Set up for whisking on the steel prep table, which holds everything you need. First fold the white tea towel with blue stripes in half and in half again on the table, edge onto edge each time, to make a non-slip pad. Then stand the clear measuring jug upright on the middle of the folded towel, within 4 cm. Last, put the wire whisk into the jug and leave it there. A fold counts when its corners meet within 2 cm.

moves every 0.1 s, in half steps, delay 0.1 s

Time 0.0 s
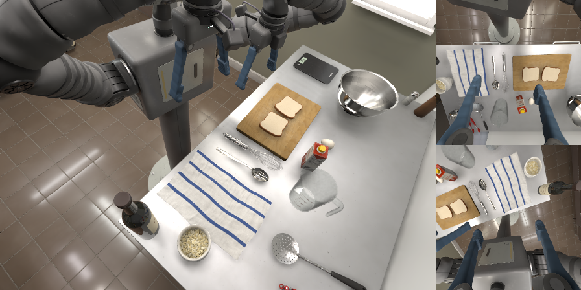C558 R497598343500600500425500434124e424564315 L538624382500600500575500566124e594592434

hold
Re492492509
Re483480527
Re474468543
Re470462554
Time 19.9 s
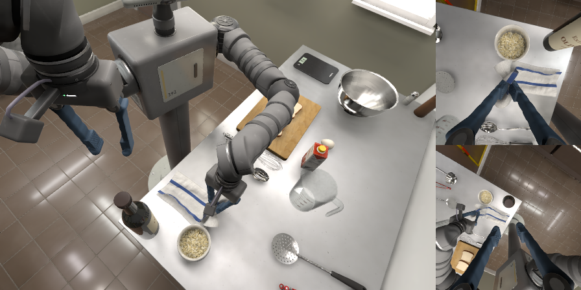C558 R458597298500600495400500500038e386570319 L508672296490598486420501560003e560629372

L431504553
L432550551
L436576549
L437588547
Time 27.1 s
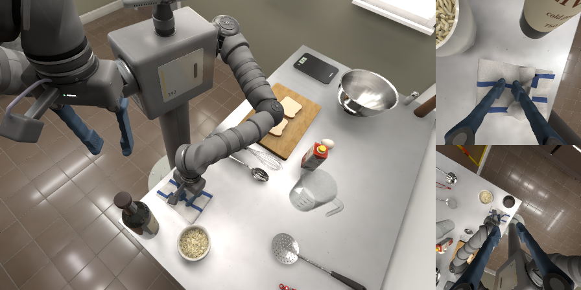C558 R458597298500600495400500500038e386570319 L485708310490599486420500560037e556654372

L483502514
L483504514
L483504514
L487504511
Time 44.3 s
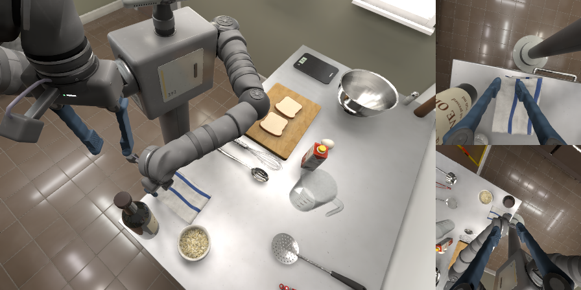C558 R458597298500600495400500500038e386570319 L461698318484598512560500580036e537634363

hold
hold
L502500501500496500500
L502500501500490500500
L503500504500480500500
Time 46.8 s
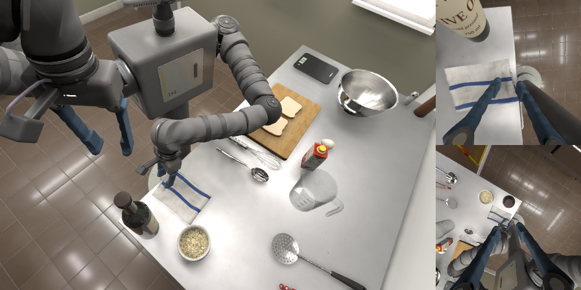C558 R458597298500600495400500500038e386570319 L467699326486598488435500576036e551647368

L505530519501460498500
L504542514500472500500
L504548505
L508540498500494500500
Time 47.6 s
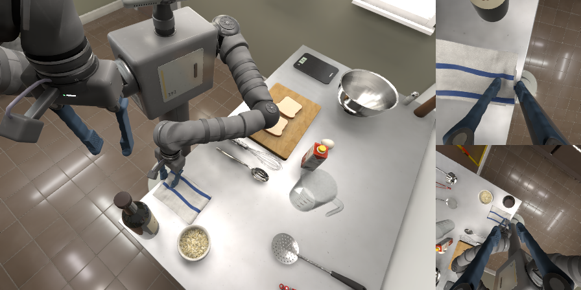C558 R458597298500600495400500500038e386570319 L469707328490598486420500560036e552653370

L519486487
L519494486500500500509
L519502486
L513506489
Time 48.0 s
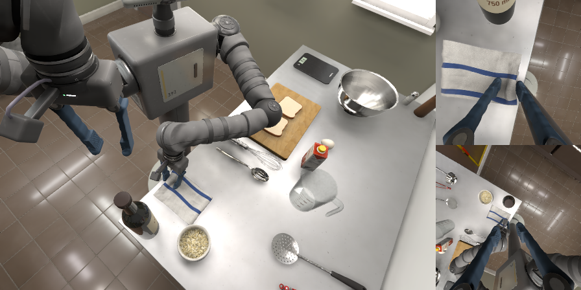C558 R458597298500600495400500500038e386570319 L472706326490598486420500560033e554652371

L508506493
L504506497
hold
hold
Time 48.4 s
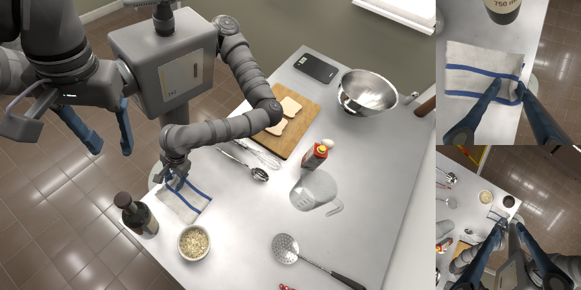C558 R458597298500600495400500500038e386570319 L474707324490598486420500560035e555652371

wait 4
L499500502500500500490
L496500503500500500490
L496500503500500500490
L494500503
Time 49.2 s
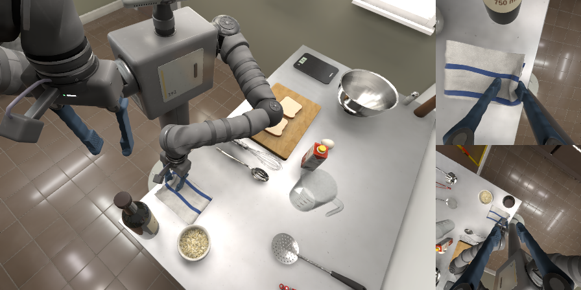C558 R458597298500600495400500500038e386570319 L473707325490598486420500560026e554652371

L495500504500500500490
L495500504500500500490
L496500503500500500490
L497500501500500500490
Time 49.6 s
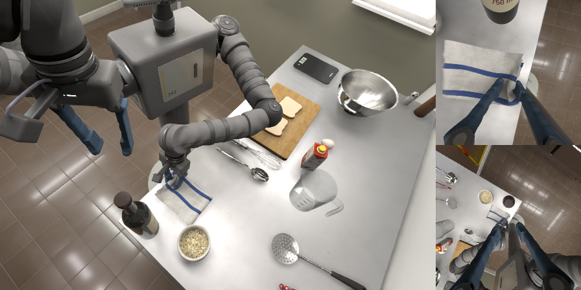C558 R458597298500600495400500500038e386570319 L473707325490598486420500560020e554652371

L500500500500500500490
L500500500500500500493
L500500500500500500495
hold
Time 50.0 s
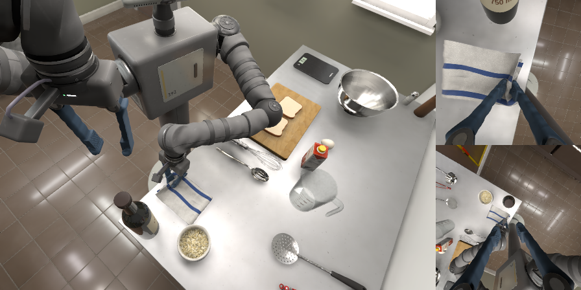C558 R458597298500600495400500500038e386570319 L472707325490598486420500560003e554652371

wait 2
L510488494
L520474488
L537454479
L548438472e526462508
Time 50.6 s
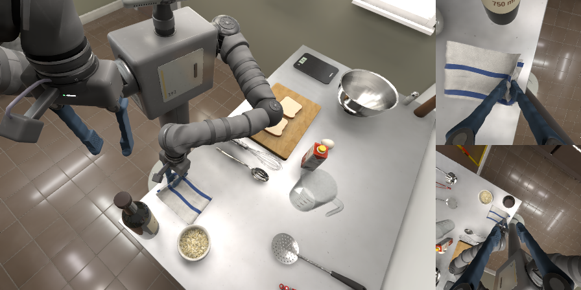C558 R458597298500600495400500500038e386570319 L474705324490598486420500560003e555650371

L558426466e529454509
L563420465e529448509
L564418463
L564416463
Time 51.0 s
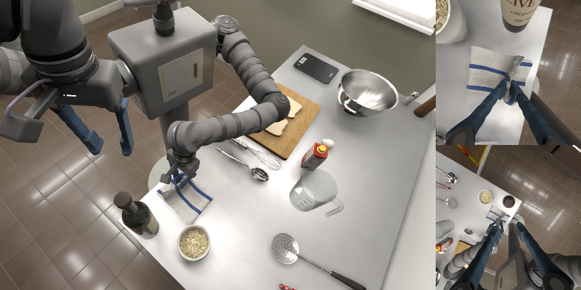C558 R458597298500600495400500500038e386570319 L483694319490598486420500560003e560642372

L564418463
L564416463
L564416463
L564418463
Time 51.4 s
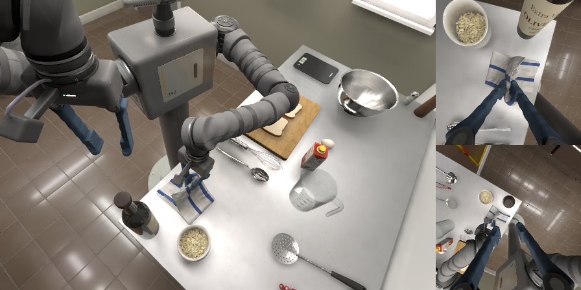C558 R458597298500600495400500500038e386570319 L493681313489598486420500560003e564632374

L568428460
L573446456e510462510
L572486453
L569526451
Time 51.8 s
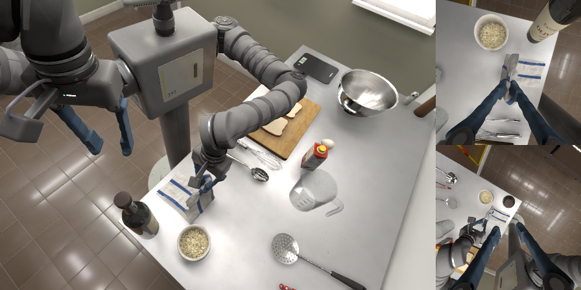C558 R458597298500600495400500500038e386570319 L504670307489598486420500560003e566625376

L565556449
L565570449
L565576449
L565576449
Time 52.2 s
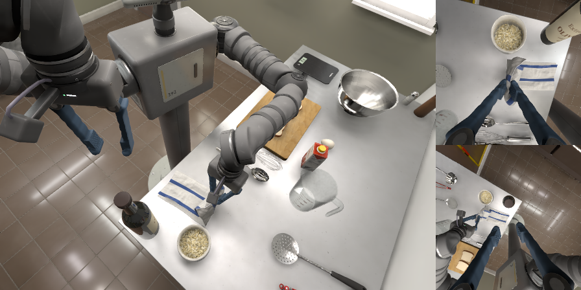C558 R458597298500600495400500500038e386570319 L514678299489599487420499560003e567630376

L562578450
L562578450
L562578450
L563578448
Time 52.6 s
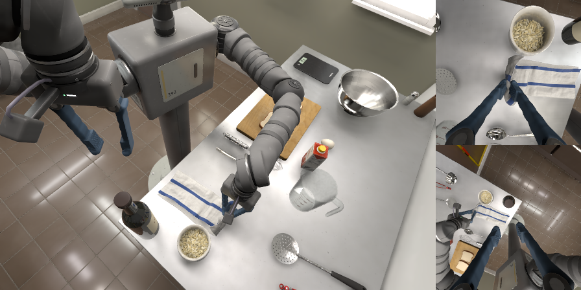C558 R458597298500600495400500500038e386570319 L524690291489599487420499560003e565636375

L562576450
L559570453
L548558463
L535542471
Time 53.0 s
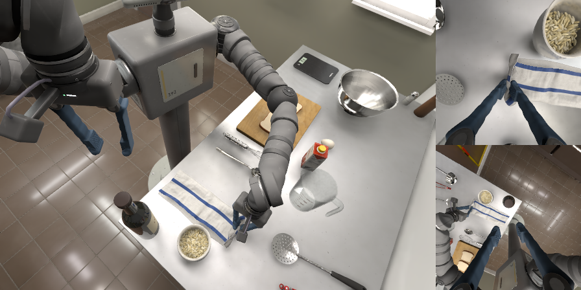C558 R458597298500600495400500500038e386570319 L534702283489599487420499560003e561641373

L520526484
hold
hold
L503502499
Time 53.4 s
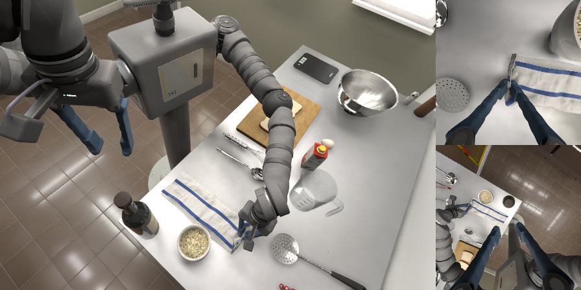C558 R458597298500600495400500500038e386570319 L537706281489598486420500560003e559643372

L503500499
hold
L500500500500500500513
hold
L500500500
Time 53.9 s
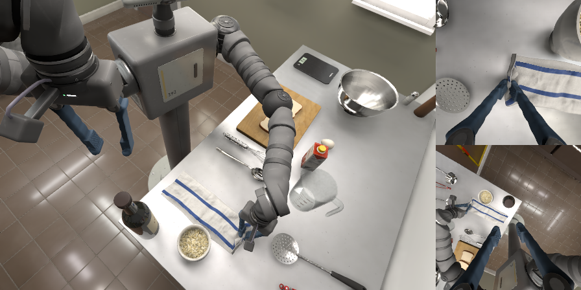C558 R458597298500600495400500500038e386570319 L537706281490598486420500560004e559643372

hold
L500496500
L497478501e500496500
L496460503500502500500
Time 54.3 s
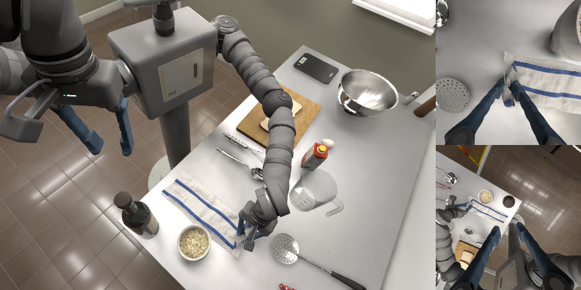C558 R458597298500600495400500500038e386570319 L537705281490598486420500560016e559642372

L488456505500512500500
L483464506500522500500
L475478509500532500497
L470490508500540500508
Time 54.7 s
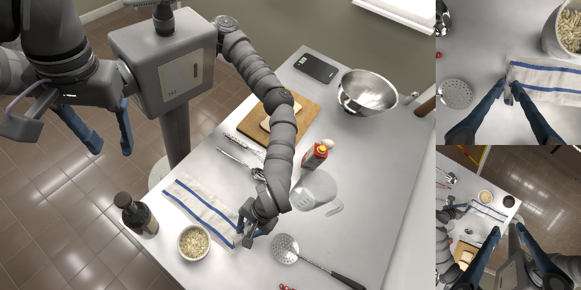C558 R458597298500600495400500500038e386570319 L535699281488598487426500567016e559640372

L466496511500544500500
L466502511500546500500
L469504510500546500500
L472510509500544500500
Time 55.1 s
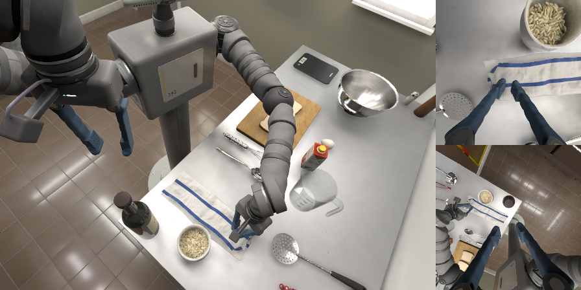C558 R458597298500600495400500500038e386570319 L530699283486598490444500583014e558638371

L478528506500534500500
L483544506
L491552504
L495548502
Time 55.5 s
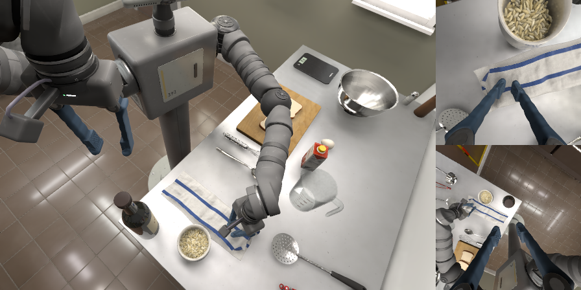C558 R458597298500600495400500500038e386570319 L527704284485598492457500590014e557641370

L498532499
hold
hold
L500502500
